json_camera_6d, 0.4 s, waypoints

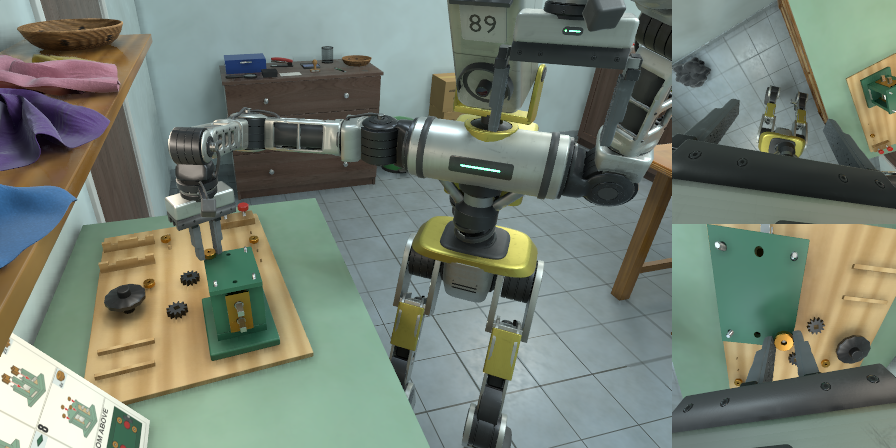R -241 49 885, 0 86 51, -78 32 -53, 24. L 247 -113 541, 0 86 51, -91 -21 35, 110. Base. Camera 1486, 0 -86 -51
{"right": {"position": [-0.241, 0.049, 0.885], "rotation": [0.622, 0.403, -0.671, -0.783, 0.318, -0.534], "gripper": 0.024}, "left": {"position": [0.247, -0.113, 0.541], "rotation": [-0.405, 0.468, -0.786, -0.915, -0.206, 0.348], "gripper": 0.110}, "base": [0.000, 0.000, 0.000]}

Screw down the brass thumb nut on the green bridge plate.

{"right": {"position": [-0.241, 0.049, 0.885], "rotation": [0.229, 0.502, -0.834, -0.973, 0.117, -0.197], "gripper": 0.000}, "left": {"position": [0.247, -0.113, 0.541], "rotation": [-0.405, 0.468, -0.785, -0.915, -0.206, 0.348], "gripper": 0.110}, "base": [0.000, 0.000, 0.000]}
